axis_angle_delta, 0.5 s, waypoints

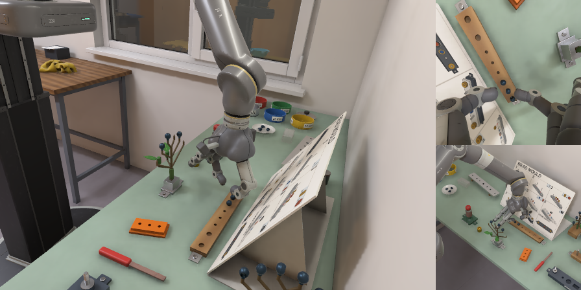R 680 -72 64, 0 0 -100, -80 60 0, 29, tips 0 -31 157, 30 125 157, 0 21 160, -30 121 160. Camera 796 -663 494, -22 86 -46, 95 29 9

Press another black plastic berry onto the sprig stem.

position: 0.9 -0.6 -2.5; rotation: 0.01 -0.11 0.99 1.9; gripper: 2.3; thumb: 0.0 0.5 0.1; index: 0.0 -0.1 0.1; middle: 0.0 -0.2 0.0; ring: 0.0 0.3 -0.2
